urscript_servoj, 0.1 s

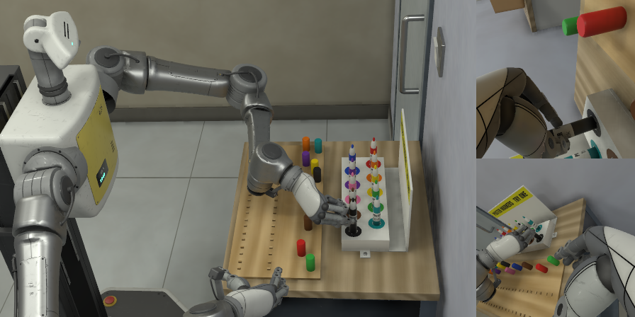R joints 11 72 -5 92 -51 67 -154, 521 -346 177, -27 91 -32, 93 16 -34, 104, tips 9 -10 133, 25 112 135, 6 113 135, -11 113 131. L joints 69 28 -79 99 1 -53 12, 728 -94 92, 88 15 -45, -17 99 0, 6, tips 16 -34 134, 17 -64 136, 7 -47 77, -10 -43 69. Torso joints 659. Base. Camera 708 -1314 1269, -14 77 -63, 99 10 -10
servoj([0.1968, 1.2509, -0.0875, 1.6114, -0.8899, 1.1775, -2.6888]) # right
rq_move(0) # right
set_thumb([0.009, -0.010, 0.133]) # right
set_index([0.025, 0.112, 0.135]) # right
set_middle([0.006, 0.113, 0.135]) # right
set_ring([-0.011, 0.113, 0.131]) # right
servoj([1.2002, 0.4880, -1.3874, 1.7203, 0.0226, -0.9276, 0.2053]) # left
rq_move(241) # left
set_thumb([0.016, -0.034, 0.134]) # left
set_index([0.017, -0.064, 0.136]) # left
set_middle([0.007, -0.047, 0.077]) # left
set_ring([-0.010, -0.043, 0.069]) # left
set_torso([0.659])
set_base([0.000, 0.000, 0.0000])

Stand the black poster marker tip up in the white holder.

set_middle([0.007, 0.113, 0.135]) # right
servoj([1.1909, 0.4857, -1.3858, 1.7111, 0.0186, -0.9164, 0.2088]) # left
rq_move(255) # left
set_thumb([0.016, -0.036, 0.134]) # left
set_index([0.017, -0.062, 0.136]) # left
set_ring([-0.010, -0.043, 0.070]) # left
